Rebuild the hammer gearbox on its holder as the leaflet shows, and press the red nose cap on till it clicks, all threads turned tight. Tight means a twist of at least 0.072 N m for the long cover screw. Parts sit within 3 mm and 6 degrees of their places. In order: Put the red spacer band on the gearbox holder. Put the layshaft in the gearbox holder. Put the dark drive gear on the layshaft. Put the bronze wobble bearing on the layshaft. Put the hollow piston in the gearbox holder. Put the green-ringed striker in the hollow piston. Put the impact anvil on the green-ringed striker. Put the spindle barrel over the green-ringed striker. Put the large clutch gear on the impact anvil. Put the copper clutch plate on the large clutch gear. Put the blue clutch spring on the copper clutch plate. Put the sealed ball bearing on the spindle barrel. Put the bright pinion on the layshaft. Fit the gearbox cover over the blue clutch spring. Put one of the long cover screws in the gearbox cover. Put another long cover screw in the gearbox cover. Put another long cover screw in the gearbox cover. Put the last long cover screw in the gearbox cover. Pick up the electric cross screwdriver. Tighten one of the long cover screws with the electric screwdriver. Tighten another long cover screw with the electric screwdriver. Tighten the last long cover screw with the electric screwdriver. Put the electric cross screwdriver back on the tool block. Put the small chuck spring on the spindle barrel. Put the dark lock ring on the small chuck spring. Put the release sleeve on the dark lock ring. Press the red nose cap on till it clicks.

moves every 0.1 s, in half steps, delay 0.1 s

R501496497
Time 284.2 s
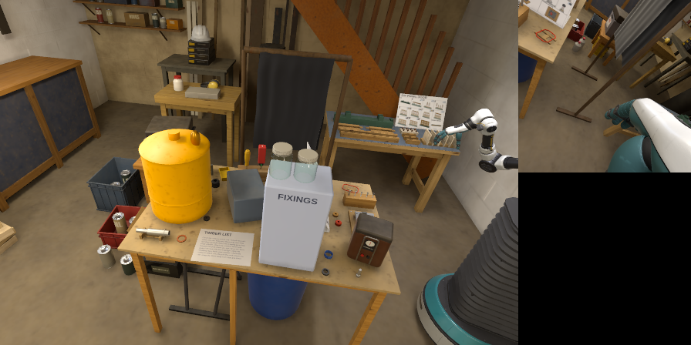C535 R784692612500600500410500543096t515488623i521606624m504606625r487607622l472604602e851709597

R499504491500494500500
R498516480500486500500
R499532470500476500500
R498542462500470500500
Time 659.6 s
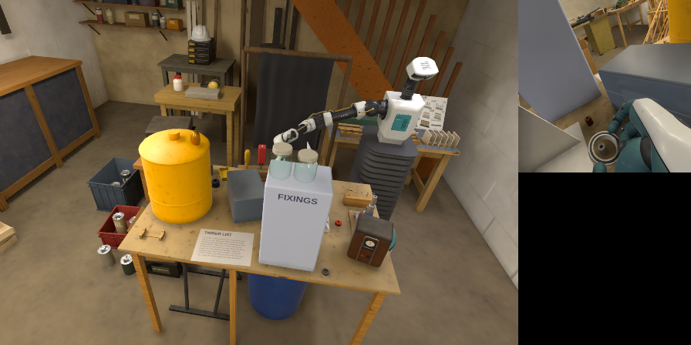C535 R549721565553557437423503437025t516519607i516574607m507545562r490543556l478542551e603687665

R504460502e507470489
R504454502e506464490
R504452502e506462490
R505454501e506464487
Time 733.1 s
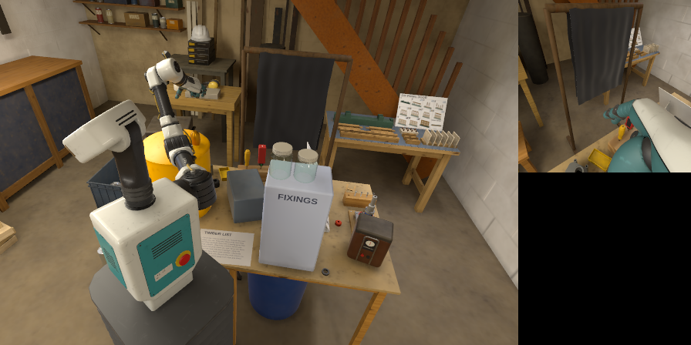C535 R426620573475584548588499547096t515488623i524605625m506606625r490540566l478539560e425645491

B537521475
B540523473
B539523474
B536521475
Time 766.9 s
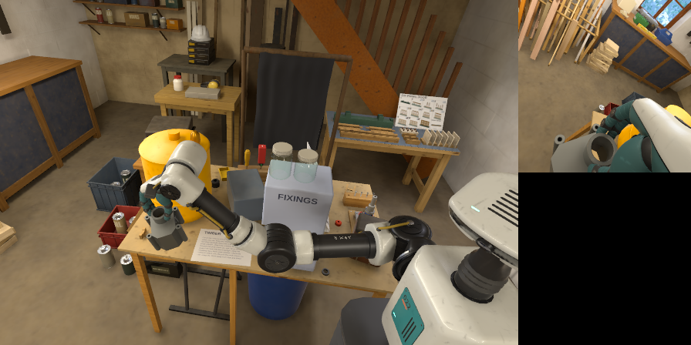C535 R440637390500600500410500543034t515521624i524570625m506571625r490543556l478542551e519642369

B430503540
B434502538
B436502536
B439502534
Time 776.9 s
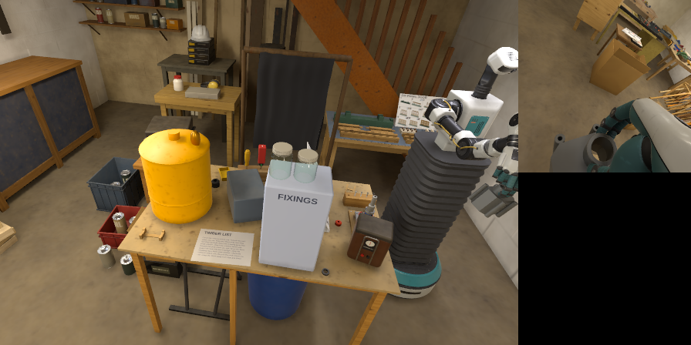C535 R709637435501600500452500412034t516521624i524570625m507571626r490543556l478542551e735642513

hold
R504494502500498500500
R500502504501492497500
R497516507500486496500
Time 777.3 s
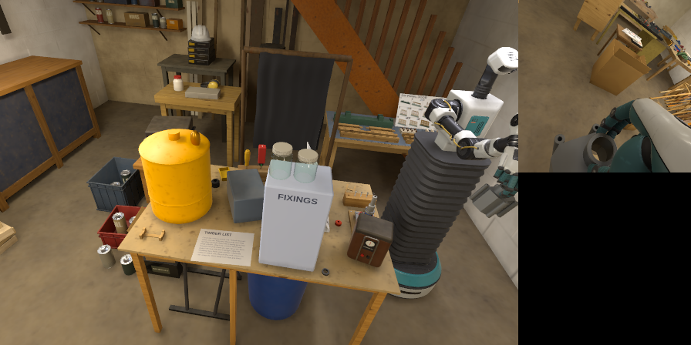C535 R710637435500600500452500412034t515521624i524570625m507571626r490543556l478542551e736642513

R492548514500478493500
R485574525501470490500
R463572548500468488500
R443546569500468488500
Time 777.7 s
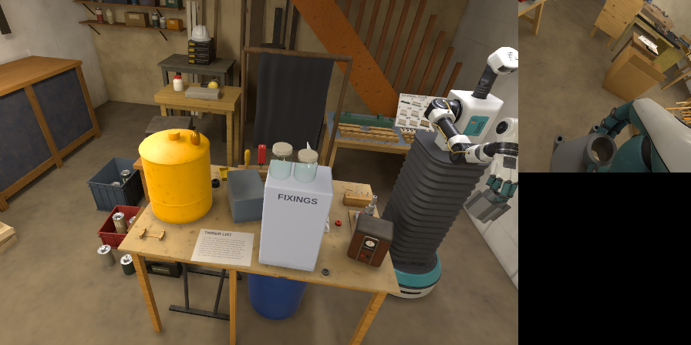C535 R708647437505600501466503406034t515521624i524570625m507571626r490543556l478542551e731652515

R430530581501468490500
R429526584501468490500
R429528584501470490500
R429528584500470488500
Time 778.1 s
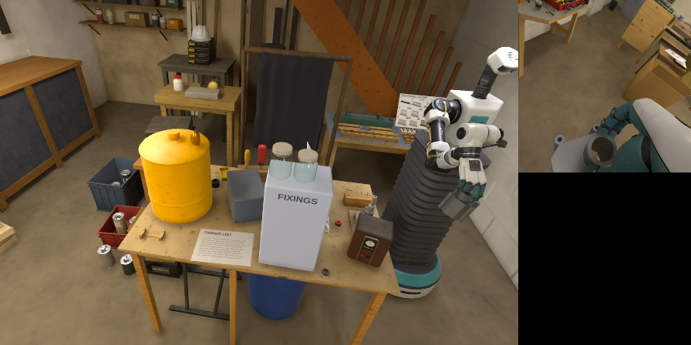C535 R694657452512599503488504401034t515521624i524570625m507571626r490543556l478542551e711666524

R432526580500470488500
R431526583503470489500
R431526583503470489500
R429526584500470488500
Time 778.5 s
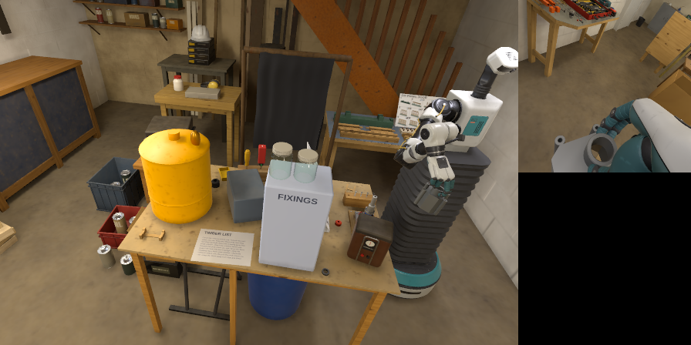C535 R680664468517598507510505401034t515521624i524570625m507571626r490543556l478542551e684671543

R428526582500470488500
R428526582500472488500
R430526581500472488500
R430524581501472490500
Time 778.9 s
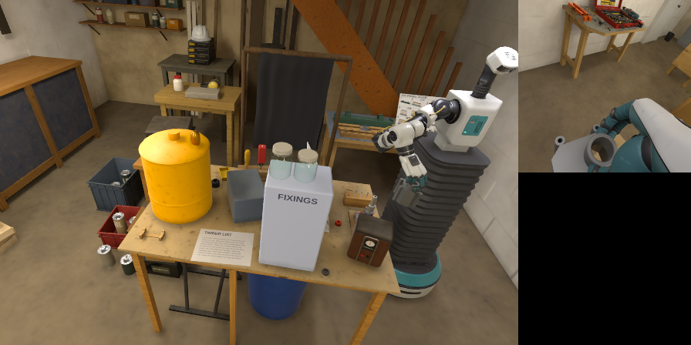C535 R665671485523597512532504405034t515521624i524570625m507572626r490543556l478542551e665663568

R430524579501470490500
R434526577501470490500
R450530560501476490500t504534488
R470528539500482493500
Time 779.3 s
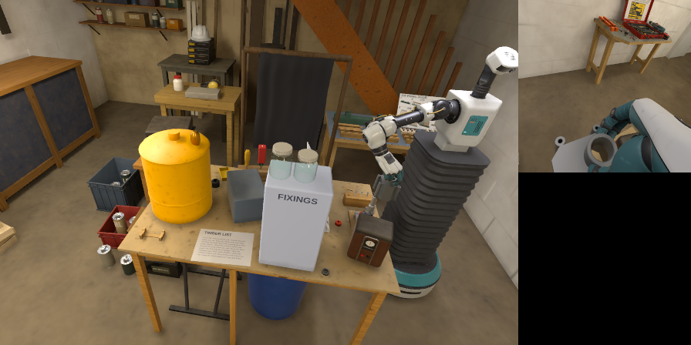C535 R650678501526595517552501415034t514521624i524570625m507572625r490543556l478542551e658654580

R489516521501490497500
hold
hold
hold
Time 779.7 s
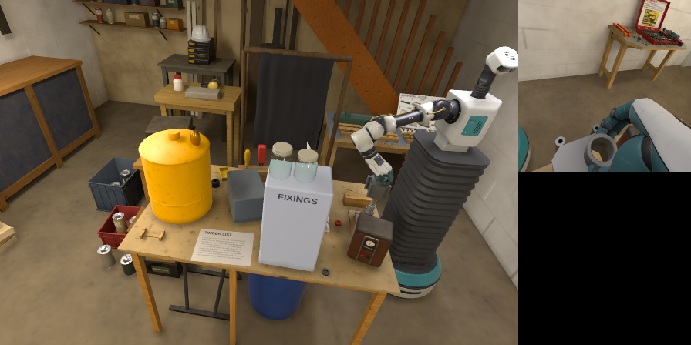C535 R645682507528594520559499419034t515521624i524570625m507571625r490543556l478542551e658654580

hold
R504510500503502501500
R504526500504502502500
R504544500504504502500
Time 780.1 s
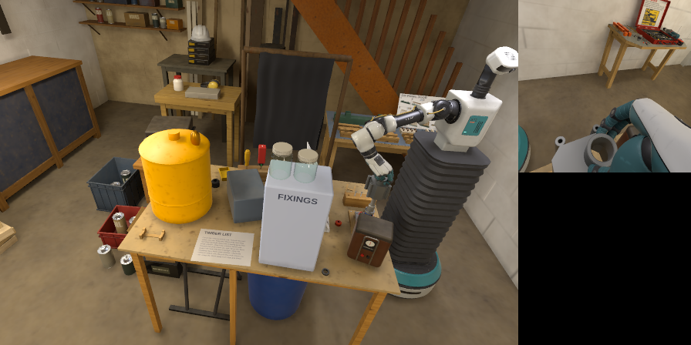C535 R646683506528594520558500419034t515521624i524570625m507571625r490543556l478542551e658654580

R504554502501504502500
R504558502500506500500
R504558502500506500500
R504558502501506502500t505535488
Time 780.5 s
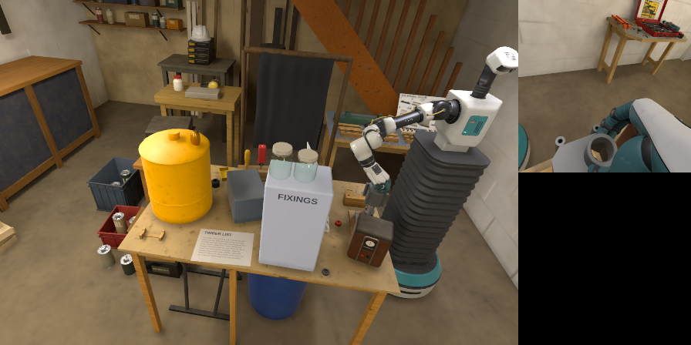C535 R646695506528594521556502417034t515521624i524570625m507571625r490543556l478542551e659658582

R504560502499506503500
R502558503
R502552503500504500500
R504536502
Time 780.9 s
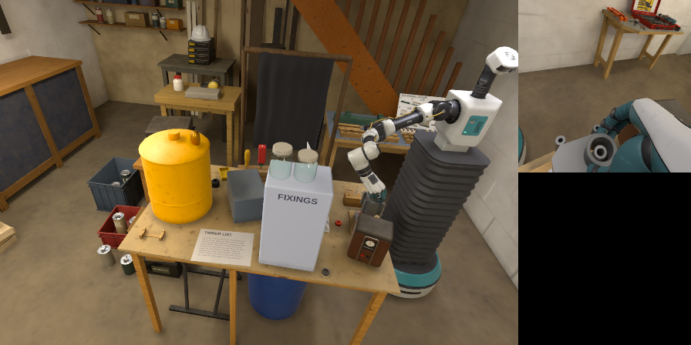C535 R646708506528594519553502415034t516521624i523570625m507571625r490543556l478542551e660663583

R504516502500498500500
R504504502500494500500
R504500502500494500500
R504498502501496502500
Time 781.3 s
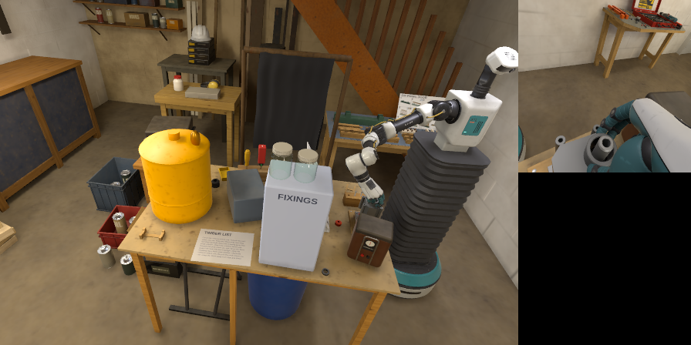C535 R646714506528594520553502416034t516521624i523570625m507571625r490543556l478542551e662666582

R503498501499496503500
R503500501500494500500
R504502502
R504504502500496500500
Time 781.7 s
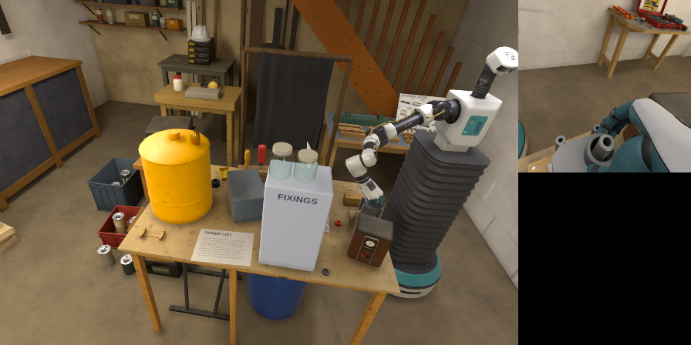C535 R646716506527594521556502417034t516521624i523570625m507571625r490543556l478542551e663668579

R504508502500496500500
R504512502
R504516502
R504510502
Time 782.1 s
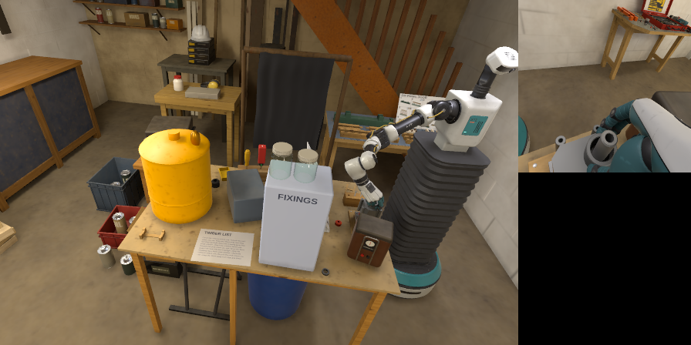C535 R646719506527594521559502419034t516521624i523570625m507571625r490543556l478542551e665670577

hold
hold
hold
R501496502500496500500
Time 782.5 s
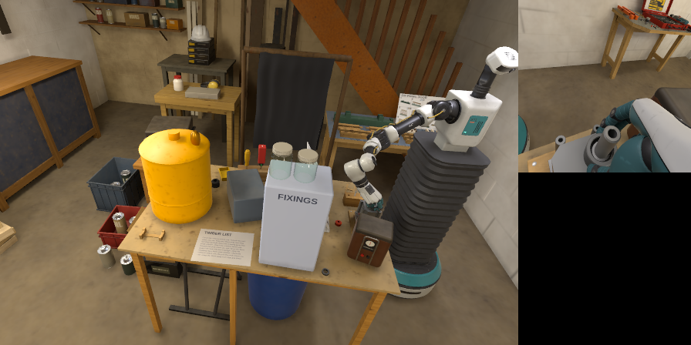C535 R646721506527594521558502419034t516521624i523570625m507571625r490543556l478542551e665670577

R501498502501494497500
R503500501501494497500
R504498502
R502498503
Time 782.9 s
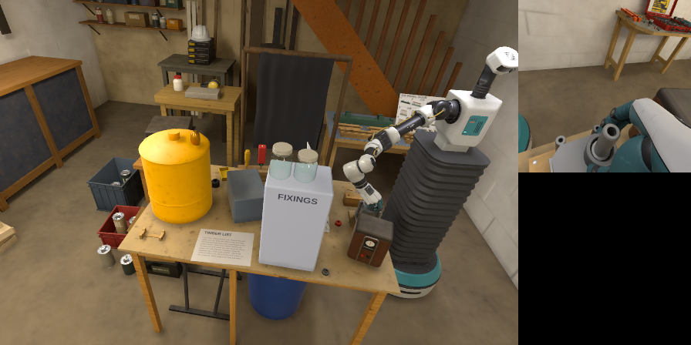C535 R646721506528593522561501421034t516521624i523570625m507571625r490543556l478542551e666671574

R502496503t502535487i498483495
R504496502
R504496502500498500500
R504496502500500500500
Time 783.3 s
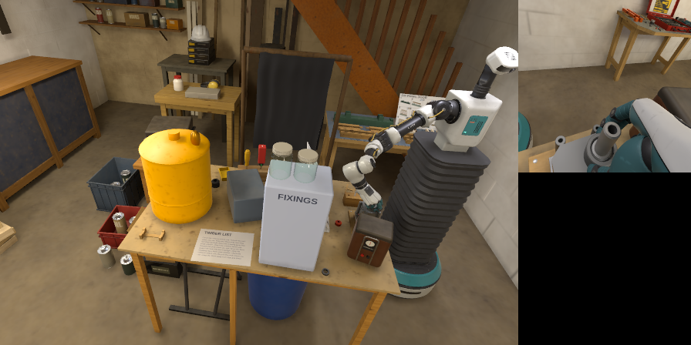C535 R645722506528593523562501421034t515521624i524570625m507571625r490543556l478542551e667671573

R504496502500504500500
R504498502
R504498502500500500500
hold
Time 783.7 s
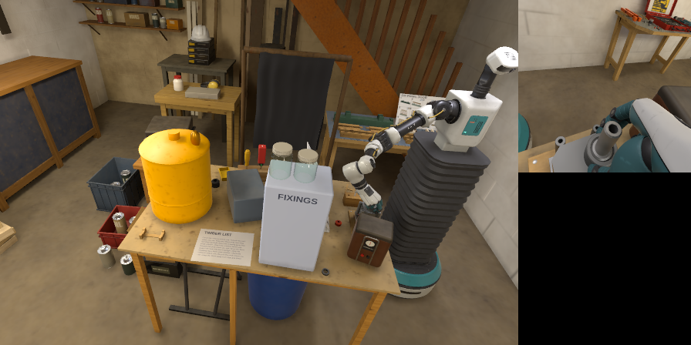C535 R646723506528593522561501420034t515521624i524570625m507571625r490543556l478542551e667672574

hold
R504496502
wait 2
R504498502t503527492i498487497m500487496
Rt501509498i499495499m500495499
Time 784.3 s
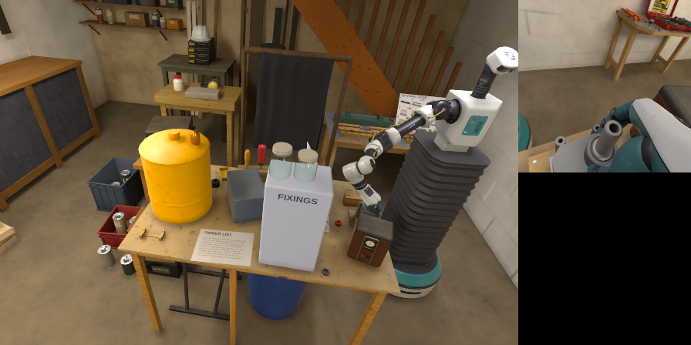C535 R646723506528593522561501421034t515521624i524570625m507571625r490543556l478542551e667672573

Rt500499500i500501500m500501500
Rt500497500i500503500m500503500
Rt500496500i500505500m500505500
Rt500491500i500510500m500510500r500498504l500498504
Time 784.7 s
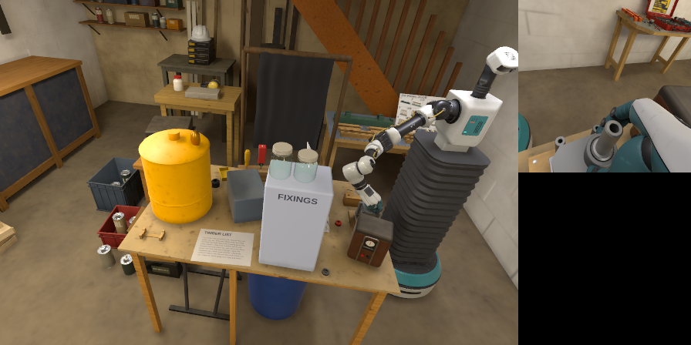C535 R646723506528593522561501421039t516518624i524572626m507573625r490543556l478542551e667672573

Rt499494500i500508500m500506500l500499503
Rt500497500i500504500r500498507l501498506
R504490502t500501500r500500504l501499503
R504470502r500500504l500500503
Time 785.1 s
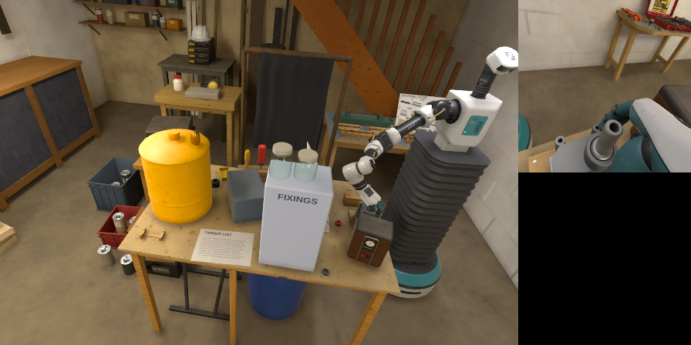C535 R646723506528593522561501421054t515512624i524581626m507581625r490541560l478540554e667672573

R504448502r500500502l500500502
R502430503r500500502
R502418503r500500502
R504410502l500500501
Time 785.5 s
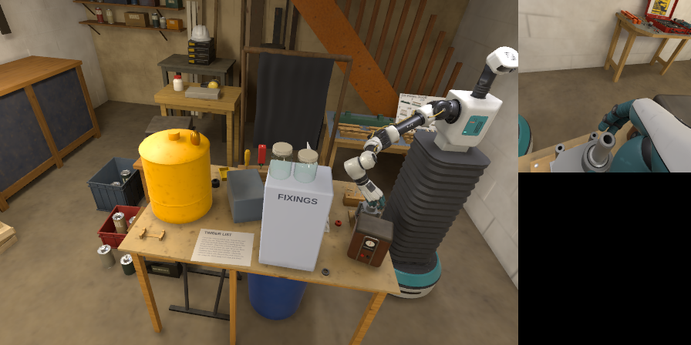C535 R646715506528593522561501421053t515513624i524581626m507581625r490541564l478540558e664668576

R504410502r500499501
R504420502
R503434501
R503462501l501499501
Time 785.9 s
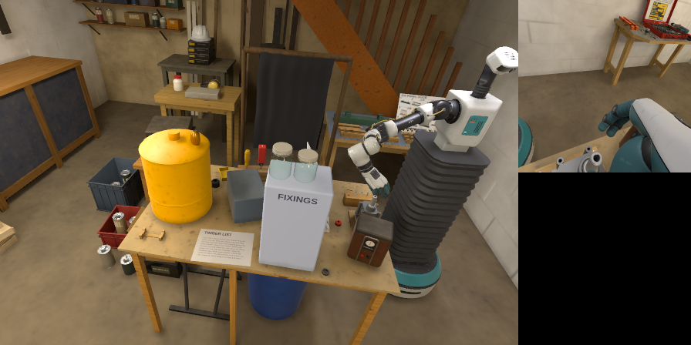C535 R646697506528593522561501421053t515513624i524581626m507581625r490540566l478540559e661661578

R503484501
R504496502
hold
hold
Ri500501500m499499500
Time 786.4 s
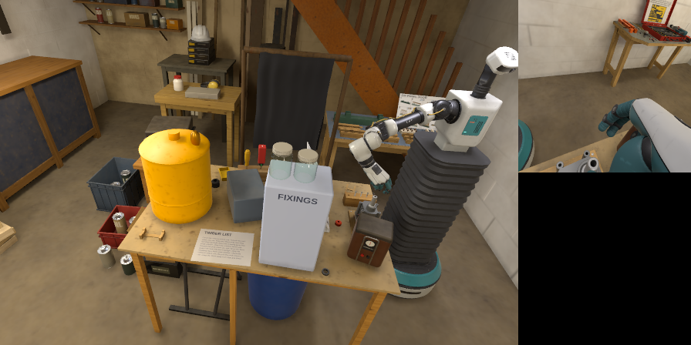C535 R646693506528593522561501421053t515513624i524581626m507581625r490540566l479539560e660659578

Rt500494501i498507501m499488495
Rt500485501i495516501m498471479
Rt500479499i494521498m500466460
Rt500482498i494516497m501478458
Rt500489498m501492476
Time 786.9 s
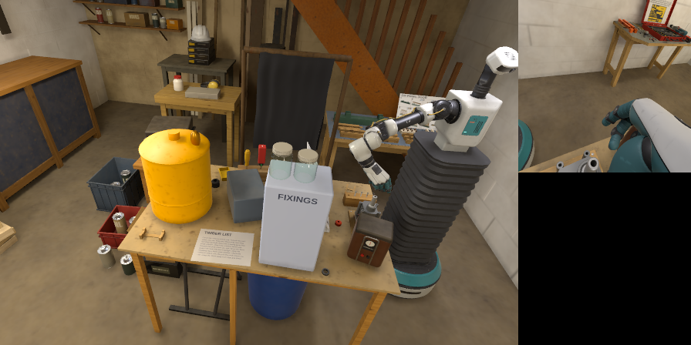C535 R646693506528593522561501421060t515499625i519597626m505551603r490540566l479539560e660659578

Ri498503499m500498492
Rm500500495
hold
B498501495
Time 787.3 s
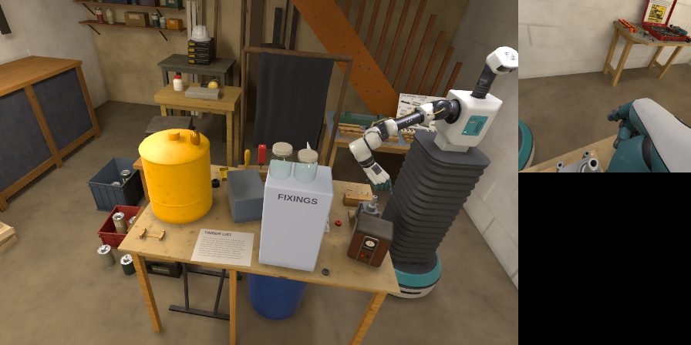C535 R646693506528593522561501421071t515488623i516605624m506543577r490540566l479539560e660659578

B491503482
B482506465
R505492513498500501500 B474509450
B470511441
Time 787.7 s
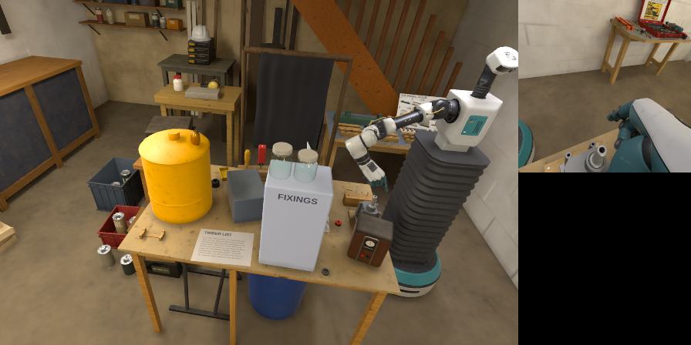C535 R642693516529593522557501418072t515488623i516605624m506544574r490540566l479539560e661659588

B468512439
B472510445
B478508456
B487505473
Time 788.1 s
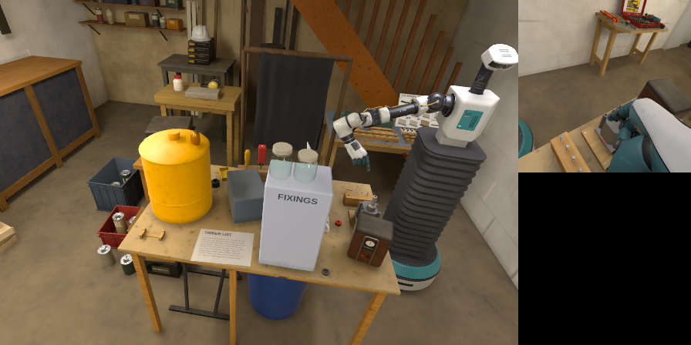C535 R638692557532594515542501409072t515488623i516605624m506544574r490540566l479539560e667659622

hold
hold
hold
hold
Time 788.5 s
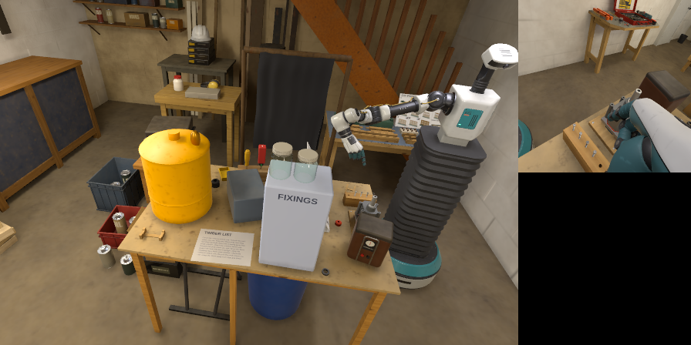C535 R637693565533593514537500407072t515488623i516605624m506544574r490540566l479539560e670660629

hold
hold
hold
hold
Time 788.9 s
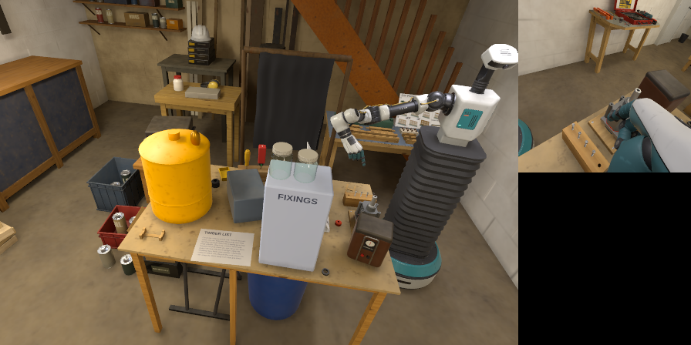C535 R637693565533593514537501407072t515488623i516605624m506544574r490540566l479539560e670659630

hold
R504486495499502510500t500514501i500491501
R508476490498506520500t500516501i499489502
R512476474498508527500t500514498i500487500
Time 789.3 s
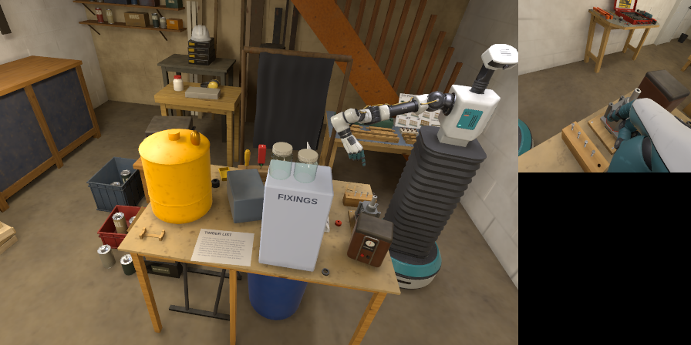C535 R637692565531594514537501407067t515491624i516603625m506544574r490540566l479539560e670659632

R516484456497510534500t500510493i500488492
R517490446496512537500t501511485i500489488
R516492444496512537500t501510485i501489484
R513496448496512537500t501511489i501490489
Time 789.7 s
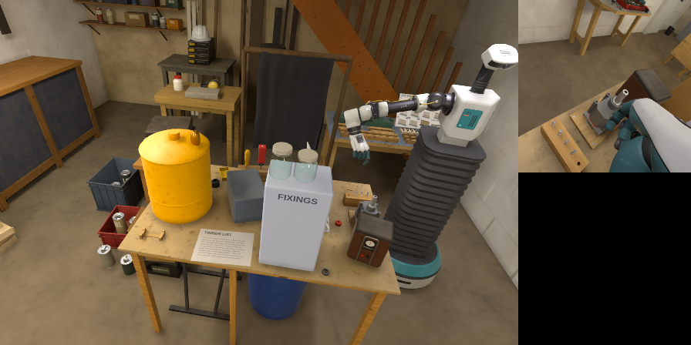C535 R638689557509599511529507405038t516511617i515584618m506544574r490540566l479539560e670656637

R514502452495512538500t501514495i501490494
R513512464495510538500i501491499
R514520473496510537500t500502500i500499500
R511530484496512537500t500502499i501495498m500500498r500500498l500501498
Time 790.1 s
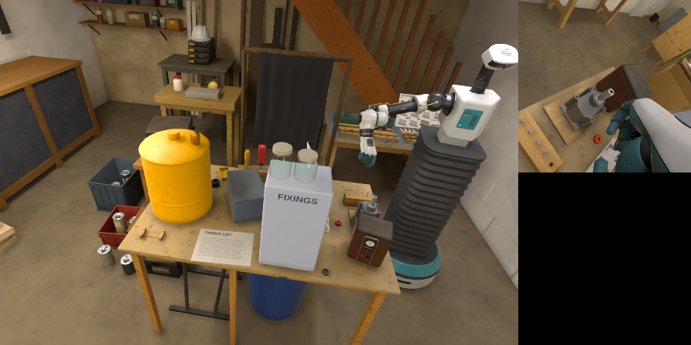C535 R640690547483598508519511402017t517526606i517571607m506544574r490540566l479539560e672662637

R509540492496512537500t500502500i500495500m500500501r499500500l500501500
R510550501496510540500t500501500i500496501m500500501r500500501
R509552507496510540500t500502500i500497501r500500501l500500501
R508556509497510539500t501503499i501496498m500500499
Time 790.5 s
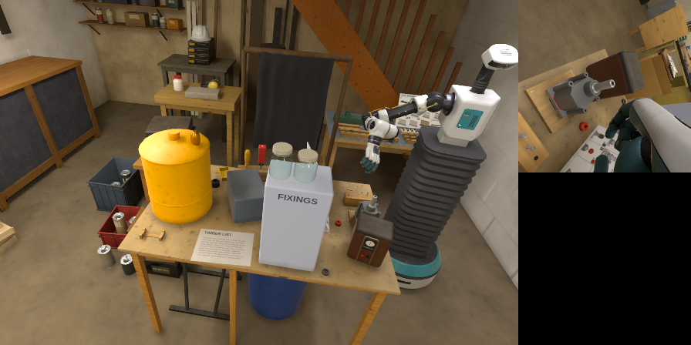C535 R641699545459591508507512401012t517528606i517566608m506544574r490540566l479540559e677672639

R508558509497512539500t501510496i502489495m500500497r500500497l500500498
R508558509497512539500t500501499i500497499m501500500r500500499l501500500
R505558509497512539500t501505499i501495499m500500499r500501498l500500498
R505560509497512539500t500495503i499506503m500500502r500500502l500500501
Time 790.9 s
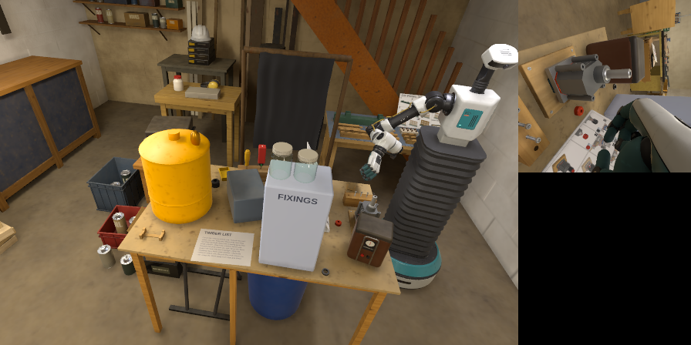C535 R641710547437577509497509400002t518534604i519559605m506543572r490540565l479540559e691692640

R506560510497512539500
R506560510499512540500
R505556509497512539500
R506548506496508533500
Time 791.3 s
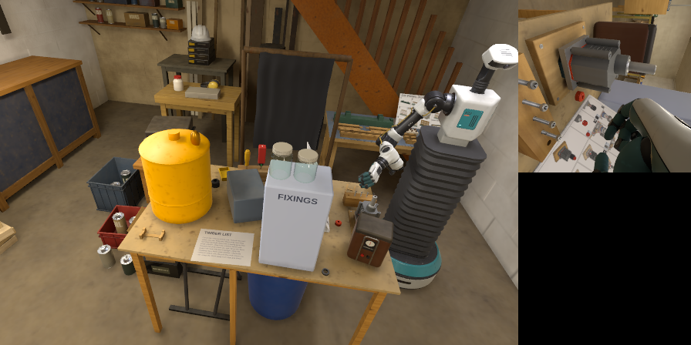C535 R641722550420558514486505401009t518530607i518564608m506543574r490540566l478539559e712707638

R504536502498506524500
R503520501499502514500
hold
hold
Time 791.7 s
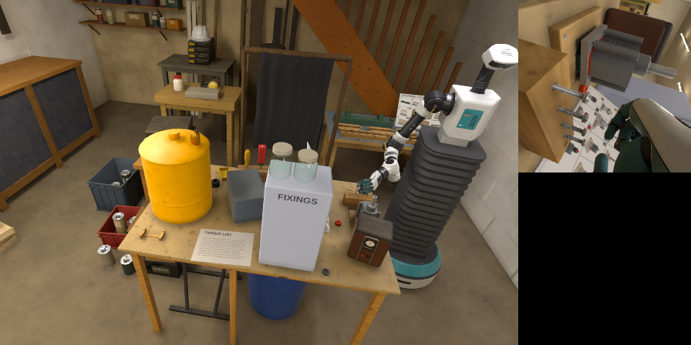C535 R641730550411543518481500402010t518529607i518565608m506543574r490540566l478539559e721711637

hold
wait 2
R499496498
hold
R501498497
